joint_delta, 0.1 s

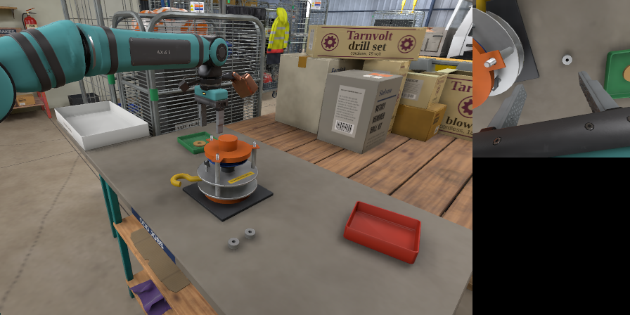R joints -12 12 81 0 87 12, 762 147 163, 0 0 -100, 1 100 0, 75. Base. Camera 260 -521 454, 61 66 -43, 74 -67 2

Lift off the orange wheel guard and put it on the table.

R524486487499528476500 B500500500
